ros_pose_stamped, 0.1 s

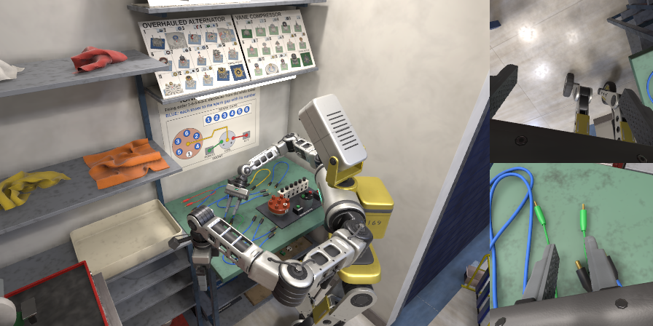R 468 -215 91, 30 63 -72, 93 -38 6, 29. L 495 278 270, 0 0 -100, 0 -100 0, 110. Base. Camera 342 911 1043, 4 -86 -52, -100 -5 -1
right_pose: {position: {x: 0.4678, y: -0.2149, z: 0.0915}, orientation: {x: -0.763, y: -0.527, z: -0.324, w: 0.186}}
right_gripper: {position: 0.0291}
left_pose: {position: {x: 0.4953, y: 0.2777, z: 0.2697}, orientation: {x: 1.000, y: 0.000, z: 0.000, w: 0.000}}
left_gripper: {position: 0.1100}
base: {forward: 0.0000, left: 0.0000, turn_left: 0.000}

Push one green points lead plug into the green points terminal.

right_pose: {position: {x: 0.4796, y: -0.2093, z: 0.0903}, orientation: {x: -0.771, y: -0.464, z: -0.378, w: 0.216}}
left_pose: {position: {x: 0.4955, y: 0.2779, z: 0.2695}, orientation: {x: 1.000, y: 0.000, z: 0.000, w: 0.000}}
base: {forward: -0.0001, left: 0.0001, turn_left: 0.000}
